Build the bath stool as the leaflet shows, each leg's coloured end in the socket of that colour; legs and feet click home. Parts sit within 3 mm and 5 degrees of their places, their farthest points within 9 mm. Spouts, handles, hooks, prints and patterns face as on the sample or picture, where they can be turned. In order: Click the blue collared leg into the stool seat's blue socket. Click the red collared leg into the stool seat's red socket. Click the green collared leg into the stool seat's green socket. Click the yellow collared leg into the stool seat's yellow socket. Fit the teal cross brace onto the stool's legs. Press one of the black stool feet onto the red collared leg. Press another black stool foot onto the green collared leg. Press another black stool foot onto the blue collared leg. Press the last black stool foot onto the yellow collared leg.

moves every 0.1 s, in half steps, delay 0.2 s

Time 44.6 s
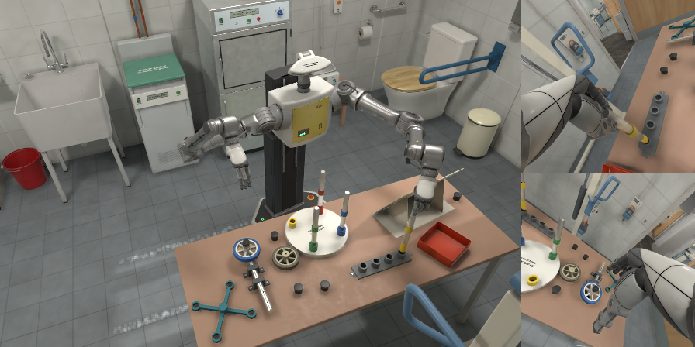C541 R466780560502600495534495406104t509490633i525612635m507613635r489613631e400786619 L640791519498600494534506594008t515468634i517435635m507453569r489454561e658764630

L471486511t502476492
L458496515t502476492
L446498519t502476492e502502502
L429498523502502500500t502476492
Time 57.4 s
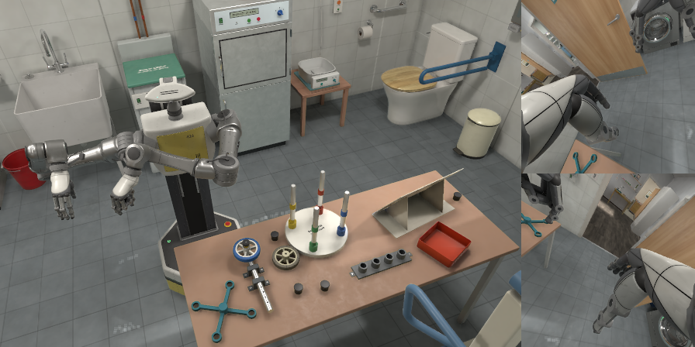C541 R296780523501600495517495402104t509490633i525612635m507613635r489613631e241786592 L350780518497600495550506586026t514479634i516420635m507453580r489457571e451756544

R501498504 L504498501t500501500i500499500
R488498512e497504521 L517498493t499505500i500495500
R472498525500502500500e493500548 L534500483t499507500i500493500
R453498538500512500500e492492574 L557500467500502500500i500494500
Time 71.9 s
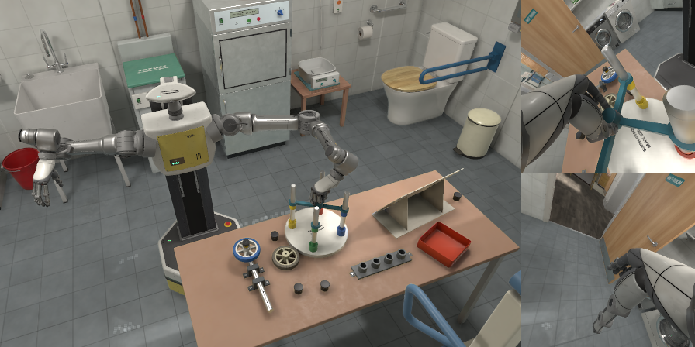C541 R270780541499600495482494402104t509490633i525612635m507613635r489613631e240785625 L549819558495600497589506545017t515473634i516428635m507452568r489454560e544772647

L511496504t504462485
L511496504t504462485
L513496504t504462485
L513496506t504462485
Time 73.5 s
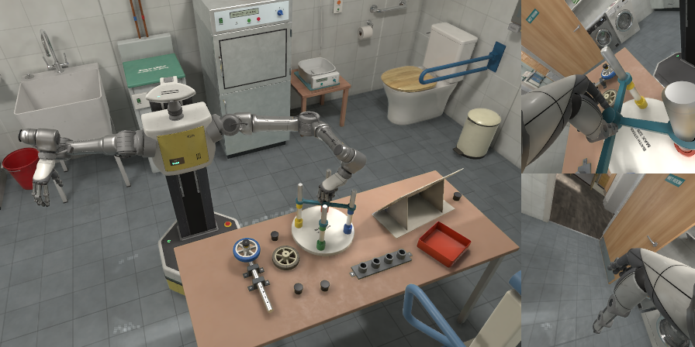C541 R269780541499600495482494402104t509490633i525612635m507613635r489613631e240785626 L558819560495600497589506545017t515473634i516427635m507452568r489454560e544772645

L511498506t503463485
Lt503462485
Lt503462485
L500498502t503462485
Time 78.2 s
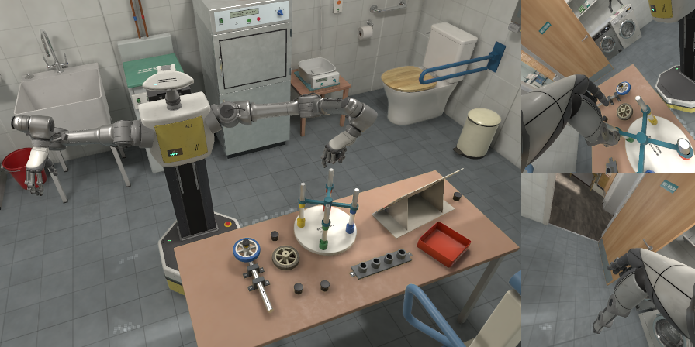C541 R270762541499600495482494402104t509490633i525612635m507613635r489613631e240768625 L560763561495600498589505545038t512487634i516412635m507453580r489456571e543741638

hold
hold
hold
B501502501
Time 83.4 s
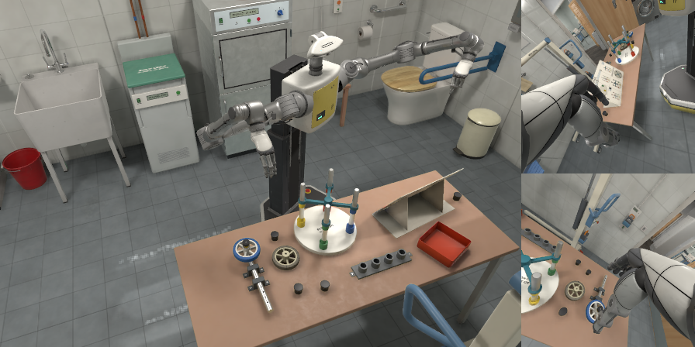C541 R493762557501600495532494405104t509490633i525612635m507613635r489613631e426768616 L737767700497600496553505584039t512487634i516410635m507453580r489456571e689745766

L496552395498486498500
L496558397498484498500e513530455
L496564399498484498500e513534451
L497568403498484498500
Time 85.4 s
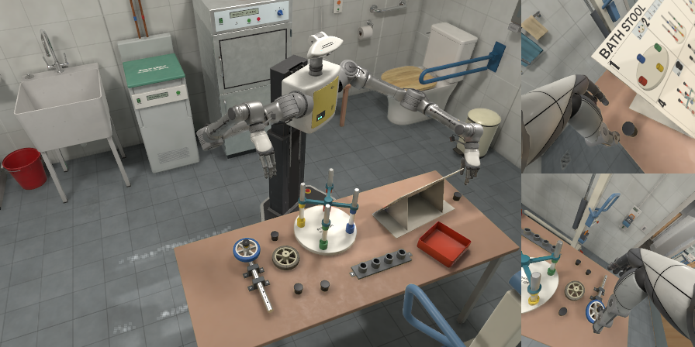C541 R493762556502600495532494405104t509490633i525612635m507613635r489613631e426768617 L736842610499600495505505600039t512487634i516410635m507453580r489456571e686784704

L501540504
L501522504
L501512504500498500500
L500506502
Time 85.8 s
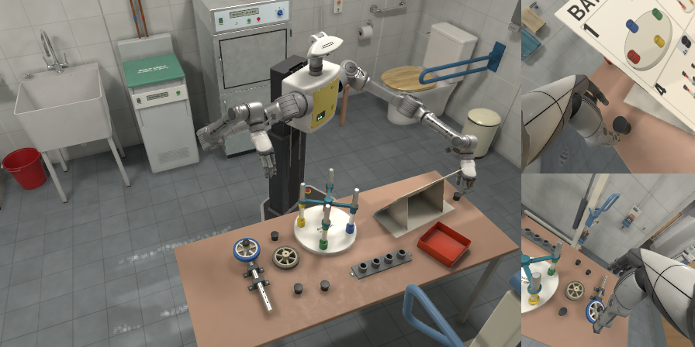C541 R493762556502600495532494405104t509490633i525612635m507613635r489613631e426768617 L736854609500600495503505600039t512487634i516410635m507453580r489456571e683788701

hold
hold
hold
hold
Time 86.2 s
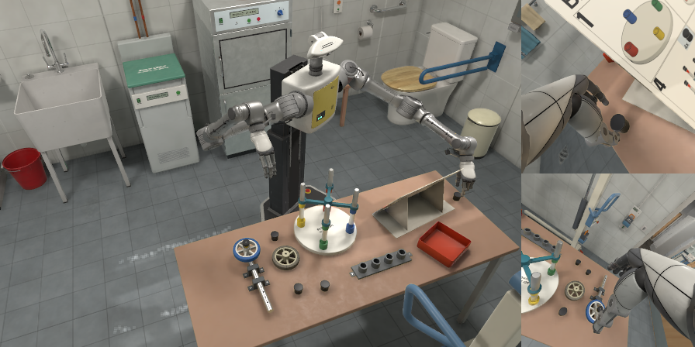C541 R493762556502600495532494405104t509490633i525612635m507613635r489613631e426768617 L736855609500600495503505600039t512487634i516410635m507453580r489456571e683788700

hold
L499498504
hold
L501498504
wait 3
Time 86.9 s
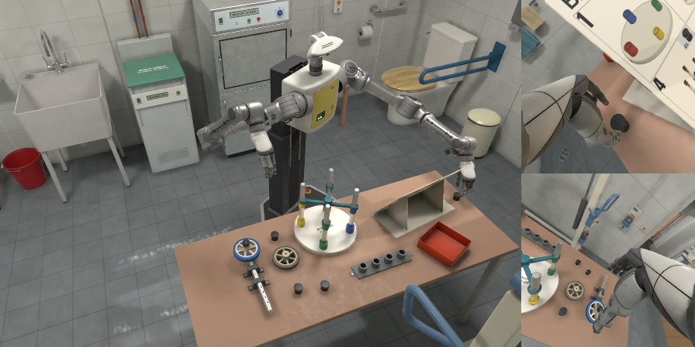C541 R493762556502600495532494405104t509490633i525612635m507613635r489613631e426768617 L737855609500600495503505600039t512487634i516410635m507453580r489456571e683788700

L499508504t500498500i500503500
L499520504t501497500i500505500
L499534504i500505500
L500542502t500498500i500505500
L498542502t500498500i500505500
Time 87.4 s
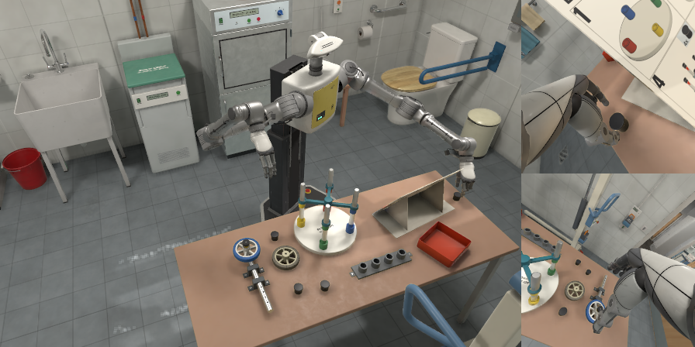C541 R493762556502600495532494405104t509490633i525612635m507613635r489613631e426768617 L737858610500600495503505600035t513485634i516414635m507453580r489456571e682789698

L498532502i500505500
L499520504t500498500i500505500
L498510502t501497500i500505500
Lt501497500i500505500
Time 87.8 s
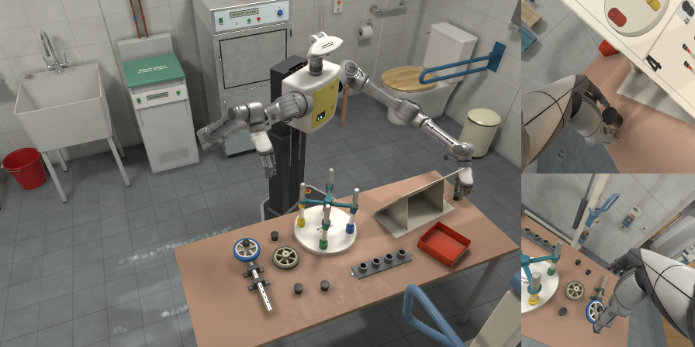C541 R493762556502600495532494405104t509490633i525612635m507613635r489613631e426768617 L737866609500600495503505600030t513483634i516420635m507453580r489456571e678790692

Lt501496501i500505500
L499498504t501496501i500505500
Lt501496500i500505500
Lt501494500i500506500
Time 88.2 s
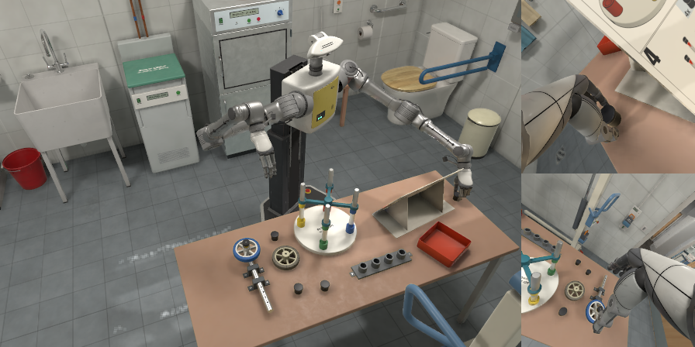C541 R493762556502600495532494405104t509490633i525612635m507613635r489613631e426768617 L737867609500600495503505600024t514480634i516426636m507453580r489456571e678790691

Lt501494500i500506500
Lt500499500i500502500
Lt501485496i502516494m500500498r500500499
Lt503469490i505530487m500500496r500500497
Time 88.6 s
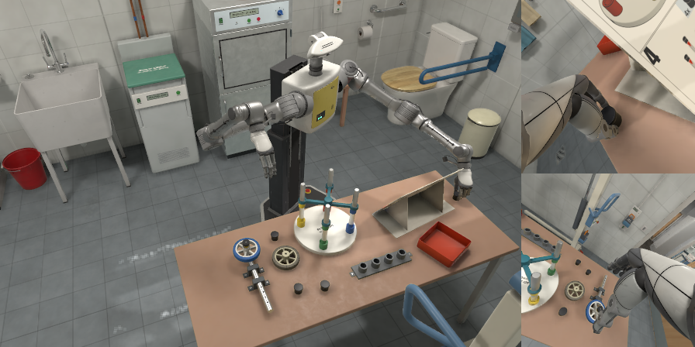C541 R493762556502600495532494405104t509490633i525612635m507613635r489613631e426768617 L737867609500600495503505600018t514476635i516430636m507453580r489456571e678790691

Lt505459484i508537481
Lt504460484m500500497r500500497
Lt505460484i503537480m500500497r500500497
L498494502t505460484i507537481m500500497r500500497
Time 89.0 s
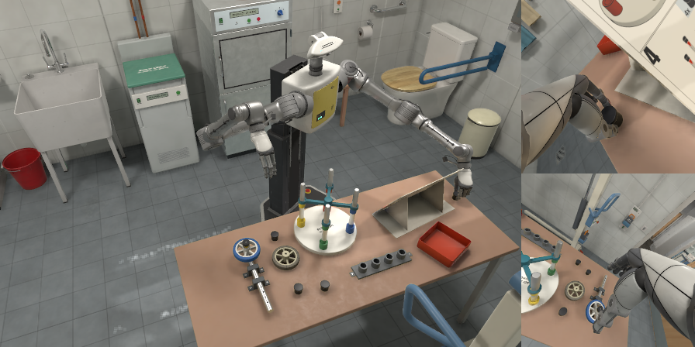C541 R493762556502600495532495405104t509490633i525612635m507613635r489613631e426768617 L737867609500600495503505600015t515474634i519432635m507453576r489456568e678790691

L498478502t505460484m500500497r500499497
L498458502t505460484m500500497r500499497
L499430506t505460484m500500497r500499497e530484552
L499408504t505460484m500500497r500499497
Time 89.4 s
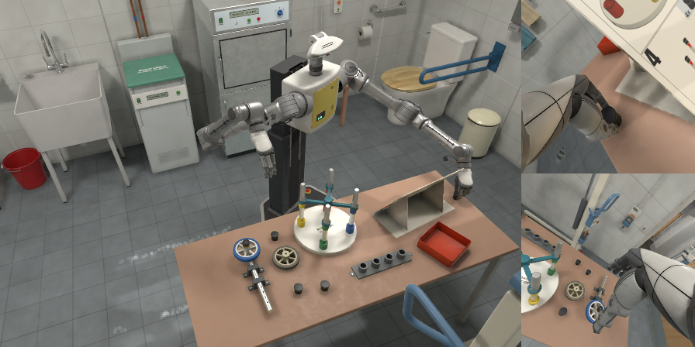C541 R493762556502600495532495405104t509490633i525612635m507613635r489613631e426768617 L737865609500600495503505600015t515474634i517432635m507453573r489455564e680790695

L499390504t505460484m500499497
L498386502t505460484r500499498
L498384502t505460484r500499499
L498382502t505460484m500499499
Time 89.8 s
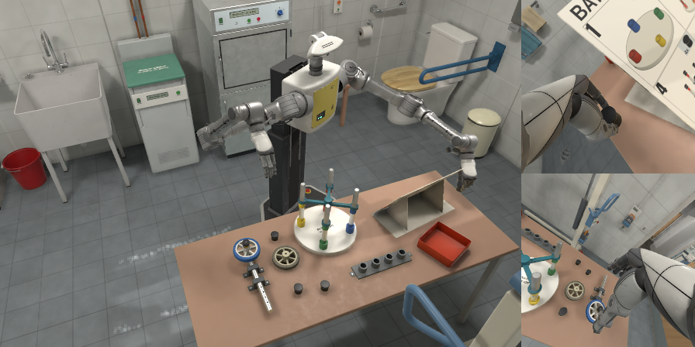C541 R493762556502600495532495405104t509490633i525612635m507613635r489613631e426768617 L737846610501600495503505600016t515474634i517432635m507452569r489454561e687784705

L500380502t505460484e521444515
L500380502t505460484e518442509
L496382503t504460484e517442503
L490384502t504460484e512446502
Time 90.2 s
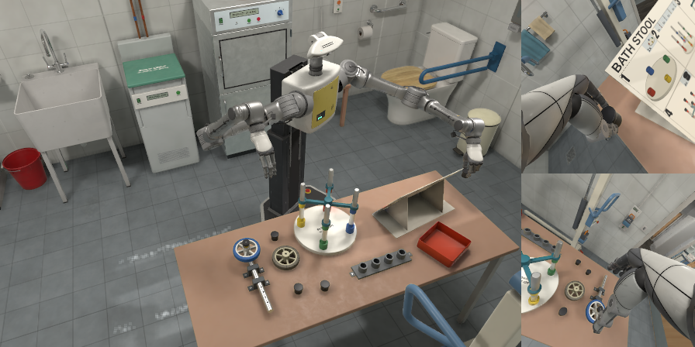C541 R493762556502600495532495405104t509490633i525612635m507613635r489613631e426768617 L737822609501600495502505600016t515474634i517432635m507451568r489453560e691773710

L480388501t504460484e511448504
L465392499t504460484
L443402497t504460484
L424416494t504460484
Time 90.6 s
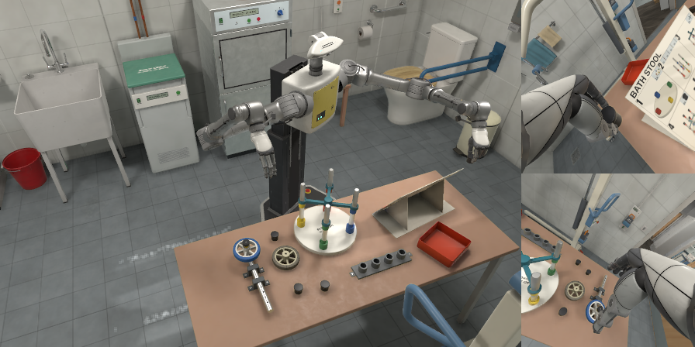C541 R493762556501600495532495405104t509490633i525612635m507613635r489613631e426768617 L734799609500600495502505600016t515474634i517432635m507451568r489453560e694763712

L407436490t504460484
L397456490t504460484
L389476491498502502500t504460484
L387490490t504460484
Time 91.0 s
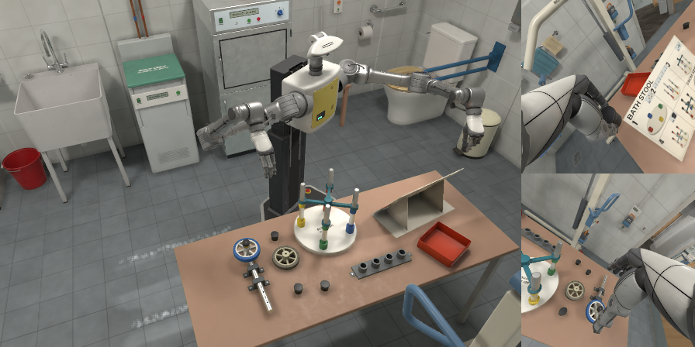C541 R493762556502600495532495405104t509490633i525612635m507613635r489613631e426768617 L718784607501600495502505600016t515474634i517432635m507451568r489453560e695759715

L385498490t504460484
L385498488t504460484e498504486
L385498488t504460484
L385498490t504460484
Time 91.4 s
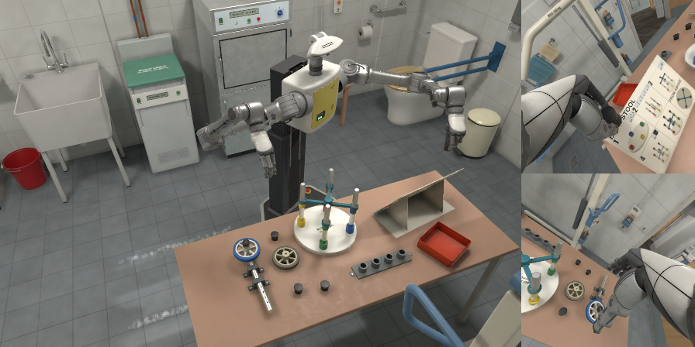C541 R493762556501600495532495405104t509490633i525612635m507613635r489613631e426768617 L695781605500600494503506600016t515474634i517432635m507451568r489453560e695761715

L385500490t504460484
L385500490t504460484
L383498490t504460484
L385498490t504460484
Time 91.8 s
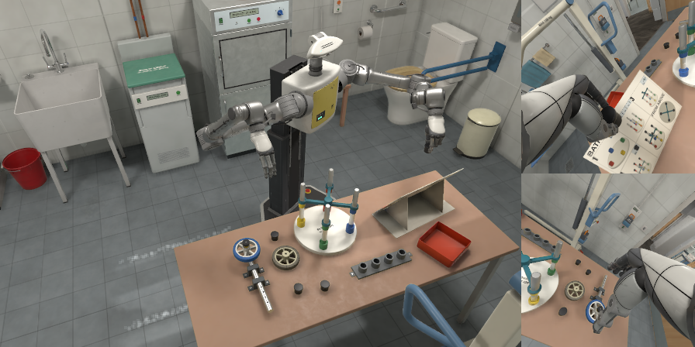C541 R493762556502600495532495405104t509490633i525612635m507613635r489613631e426768616 L671781602500600494503506600016t515474634i517432635m507451568r489453560e693762709

L385498490t504460484
L385500490t504460484
L385498490t504460484
L385498490t504460484
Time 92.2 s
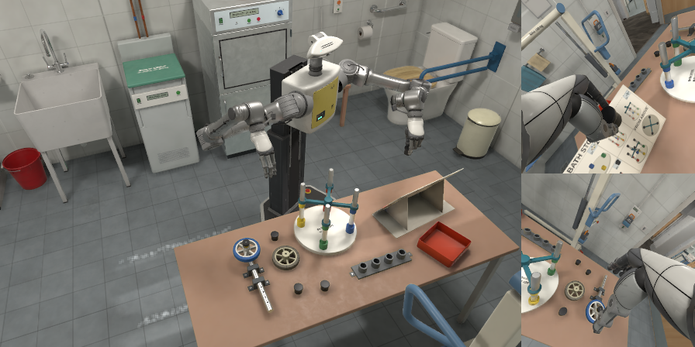C541 R493762556501600495532495405104t509490633i525612635m507613635r489613631e426768616 L647782599500600494503506600016t515474634i517432635m507451568r489453560e690764698

L387498490t504460484
L385498490t504460484
L385498490t504460484
L385498490t504460484
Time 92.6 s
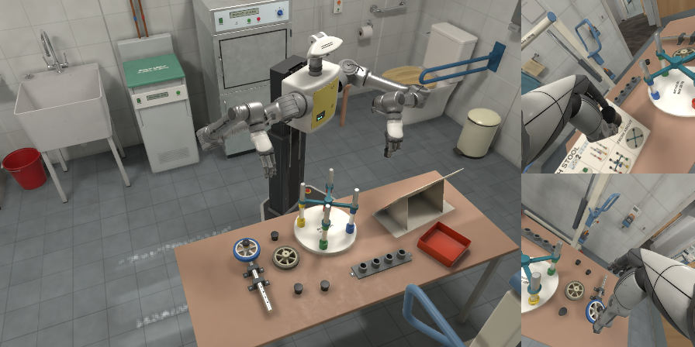C541 R493762556501600495532495405104t509490633i525612635m507613635r489613631e426768616 L624782596500600494503506600016t515474634i517432635m507451568r489453560e682764682

L385498490t504460484
L387498490t504460484
L385498490t504460484e431482424
L385498490t504460484e434454429
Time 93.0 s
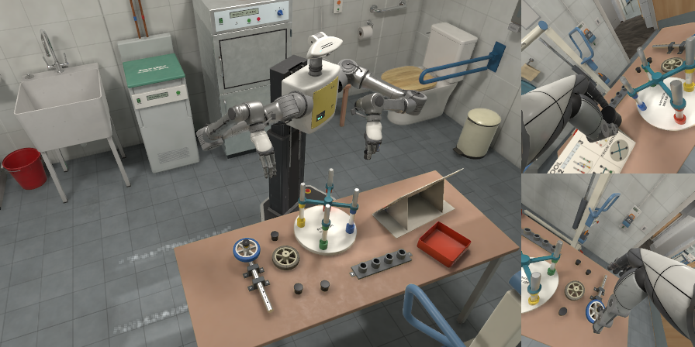C541 R493762556501600495532495405104t509490633i525612635m507613635r489613631e426768616 L600782593500600495503505600016t515474634i517432635m507451568r489453560e670762665

L385500492t503460484e429452432
L391506491t503460484e423472437
L412520494t503460484
L439532496t503460484
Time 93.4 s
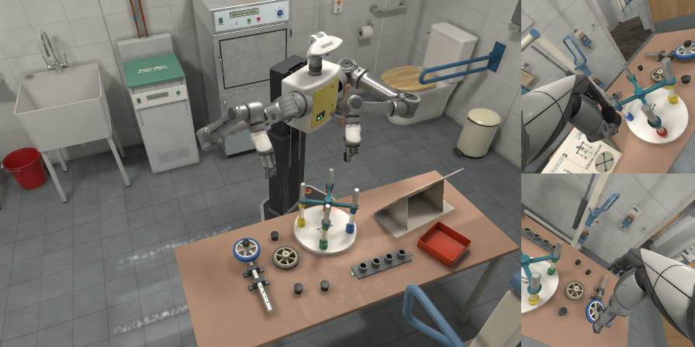C541 R493762556501600495532495405104t509490633i525612635m507613635r489613631e426768617 L577782591500600495503505600016t514474634i517432635m507451568r489453560e656755652

L467534499t503460484
L486528502t503460484
L497518505t503460484
L499512504t503460484
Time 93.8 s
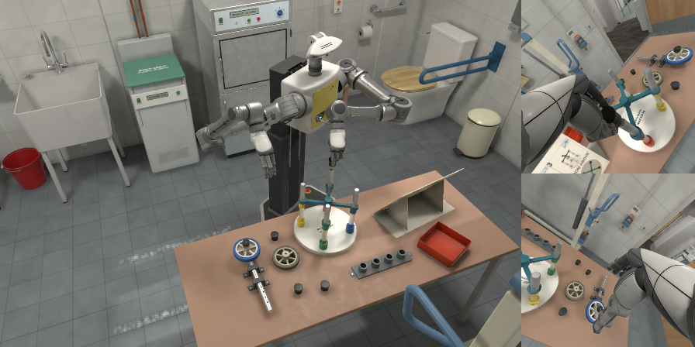C541 R493762556502600495532495405104t509490633i525612635m507613635r489613631e426767616 L566788589500600495503505600016t514474634i517432635m507451568r489453560e649758648

Lt503460484
L500500502t503460484
Lt503460484
Lt503460484
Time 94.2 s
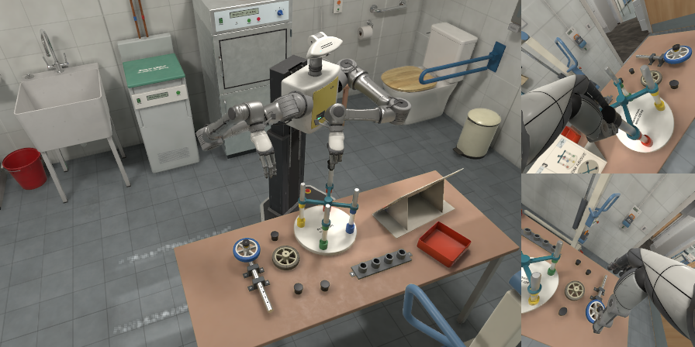C541 R493762556502600495532494405104t509490633i525612635m507613635r489613631e426768616 L565791589500600495503505600016t514474634i517432635m507451568r489453560e649760648

Lt503460484
L500502502t503460484
L502506500t503460484
L502510500t503460484
L502512500t503460484
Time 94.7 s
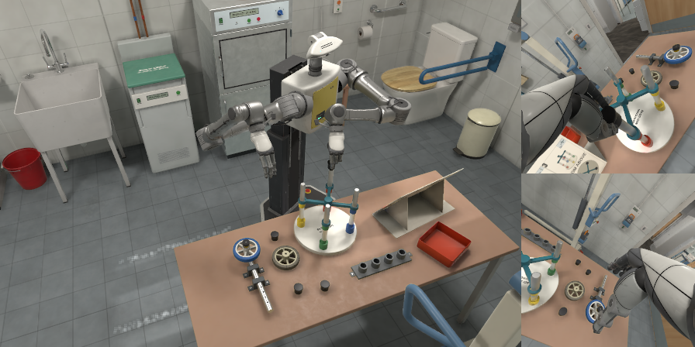C541 R493762556502600495532494405104t509490633i525612635m507613635r489613631e426768616 L565791589500600495503505600016t515474634i517432635m507451568r489453560e649760648

L500514502t503460484
L500518502t503460484i507537482
L498522502t503460484
L498526502t503460483
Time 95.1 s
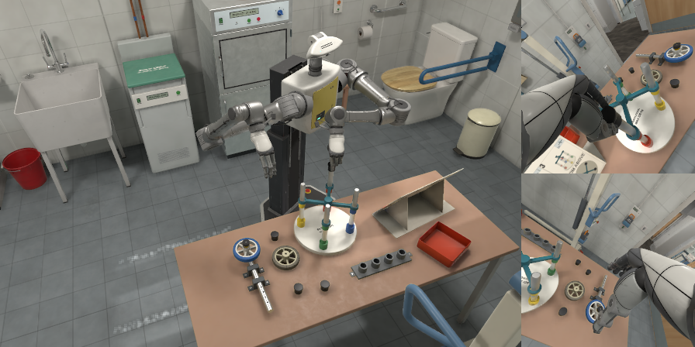C541 R493762556502600495532494405104t509490633i525612635m507613635r489613631e426768616 L566794588500600495503505600016t515474634i517432635m507451568r489453560e649762648

L501526504t503460484i507538481
L501524504t503460484
L501518504t503461484
L500518502t503461484i507538481
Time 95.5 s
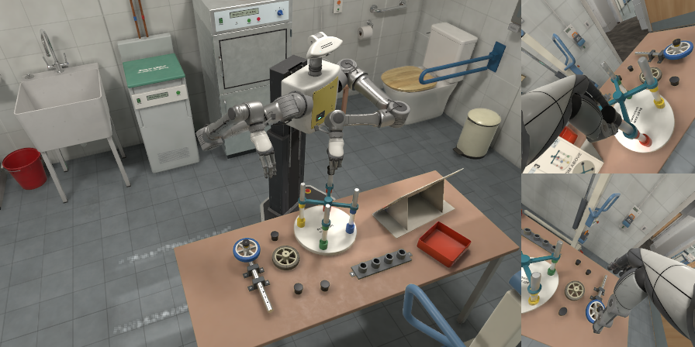C541 R493762556502600495532494405104t509490633i525612635m507613635r489613631e426768616 L566799588500600494503506600016t515473634i517432635m507451568r489453560e650765649

L500510502t503461484
L500502502t503461484
L500496502t503461484
L500490502t503461484
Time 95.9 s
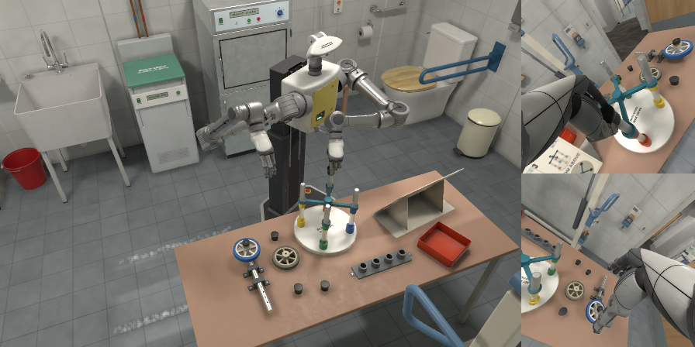C541 R493762556502600495532494405104t509490633i525612635m507613635r489613631e426768616 L566800588500600494503506600016t515473634i517432635m507451568r489453560e649765649

L501490504t503461484
Lt503460484
Lt503461484
L499492504t503461484
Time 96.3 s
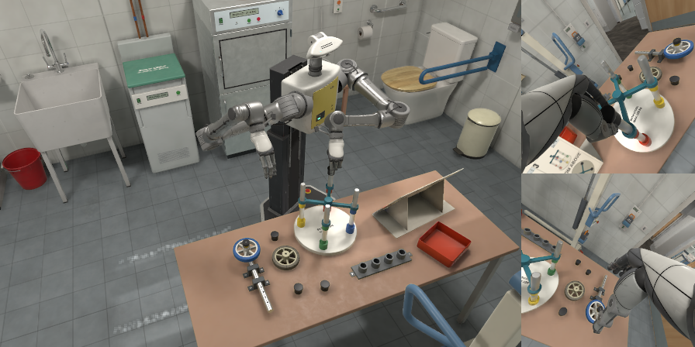C541 R493762556502600495532495405104t509490633i525612635m507613635r489613631e426768616 L566799588500600495503505600016t515474634i517432635m507451568r489453560e649765649

Lt503461484
Lt501473492i504526490
L500496502t500493499i501507499
L501498504t500501500i500499500
hold
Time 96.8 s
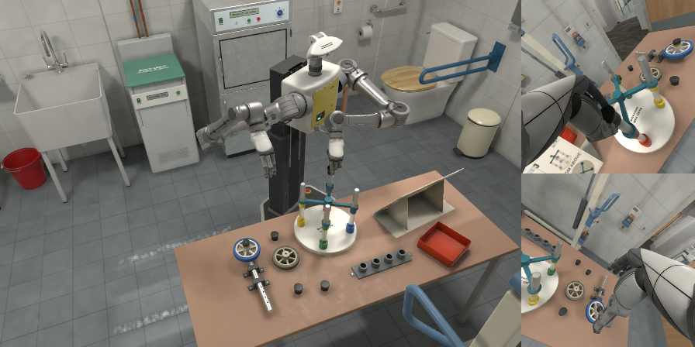C541 R493762556502600495532495405104t509490633i525612635m507613635r489613631e426768616 L566799588500600495503505600016t515474634i517431636m507451568r489453560e649765649

Lt500500499i500499499
hold
Lt500503500i500497500
Lt499505500i500492500m500501505r500502504
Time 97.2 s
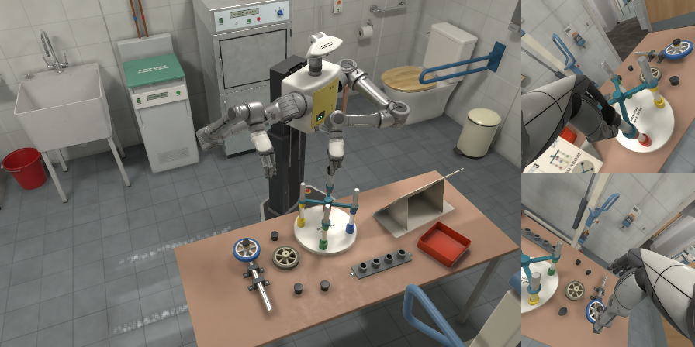C541 R493762556502600495532494405104t509490633i525612635m507613635r489613631e426768616 L566799588500600494503506600020t514476634i517429635m507451568r489453560e650765649

Lt499507500i500489500m500502508r500501506
L498498502t499507500i500489500m499502508r500501506
Rt500501500i500499500m500499500r500499500 Lt499508500i500490500m499500506r500501506
R508504497t501504501i500496501m500496500r500496500 L498484502i499492500m500500505r500501505
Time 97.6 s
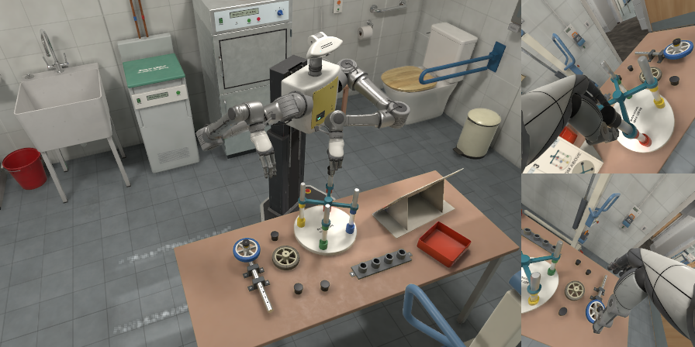C541 R493762556502600495532494405104t509490633i525612635m507613635r489613631e426768616 L566799588500600495503505600031t513483634i517418635m507453575r489455566e649765649

R520512487t501507500i500493500m500492500r500493500 L501464504r500501504e499470494
R527536480t501509500i500491500m500490500r500491500 L505436503500496500500t500501500m500500502e496454490
R527566480500502500500t502510500i500490500m500490500r500490500 L512414500500490500500e496432488
R518594487500506500500t502510500i500490500m500490500r500489500 L542420495500484500500e519418503
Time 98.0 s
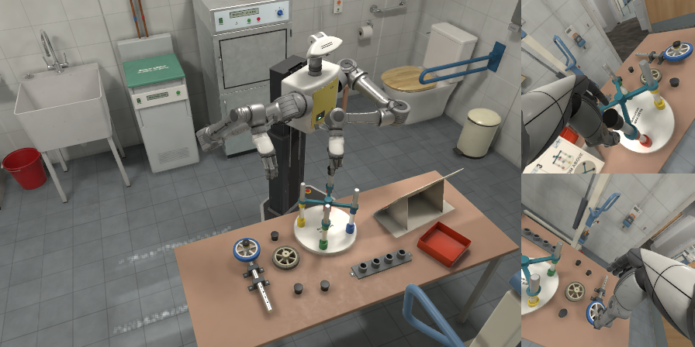C541 R496766554501600495532495405090t510498634i525604636m506605635r489606631e427767615 L566792588500600494502506600041t512489634i516410635m507453580r489456571e649760648

R511606494498506498500t502510500i500490500m500489500r500489500 L578442492500482498500
R508610499498508498500t501505500i500496500m500495500r500495500 L595468489500484500500
R506612501500508500500t501505500i500496500m500495500r500495500 L591486490500486500500e548490533
R502614502500508500500t500506500i500496500m500498500 L567496491500490500500
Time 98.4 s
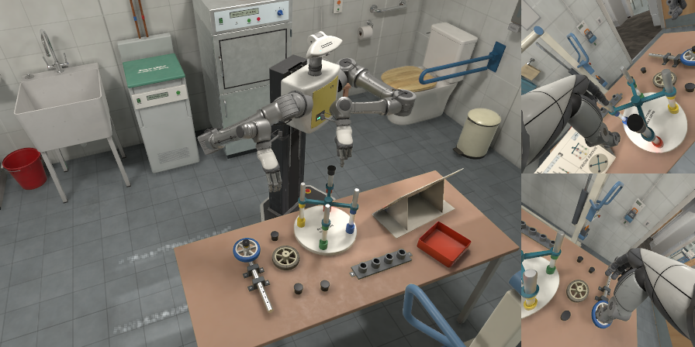C541 R499787551501600495528495404067t512509634i525592636m506593635r489593631e428777621 L579780586501600494491506599041t512489634i516410635m507453580r489456571e657749652

R498614502498506498500t500500501i500501500m500499500r500499500 L544498495500494498500
R498612502498506498500t500499500i501500500m500499500 L524498498
R499612504500508500500t500499500i500499500r500499500e522564549 L514498502500498500500
R501612504500508500500i500498500r500499500e528564546 L509500503
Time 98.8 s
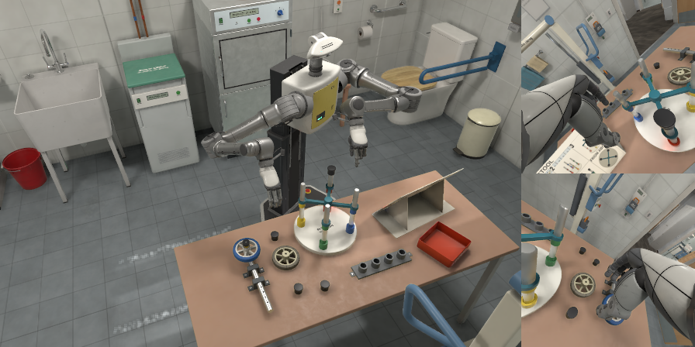C541 R499810551501600495523495403064t512511634i525592636m506591635r489591631e429790630 L589780585501600495486505599041t512489634i516410635m507453580r489456571e662748656

R501612504500508500500e528562548
R501614504498508500500e528558546
R498612502498508500500e516530536 L500496502
R498600502e508514523
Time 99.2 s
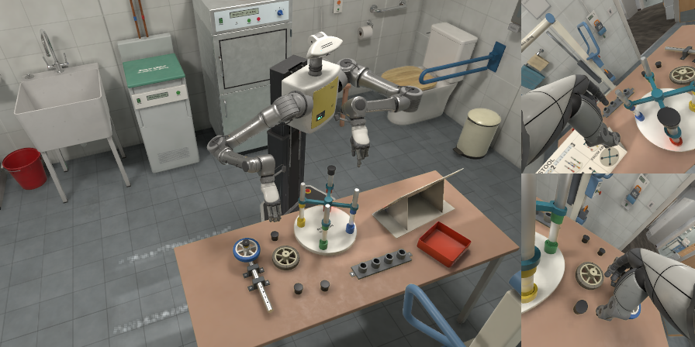C541 R499834551501600495518495402062t512511634i525590636m506590635r489590631e435802640 L591780585501600495486505599041t512489634i516410635m507453580r489456571e663749657

R499580504500504500500
R501558504
R500536502
R498520502
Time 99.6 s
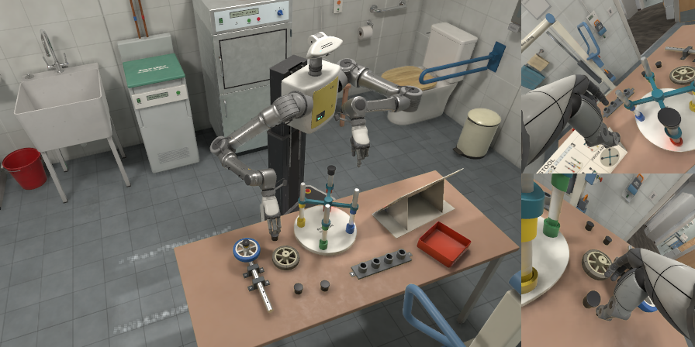C541 R499851551500600495515495401062t512512634i525590636m506590635r489590631e437806644 L591780584501600495486505599041t512489634i516410635m507453580r489456571e663748657

R498512502
R498506502
hold
hold
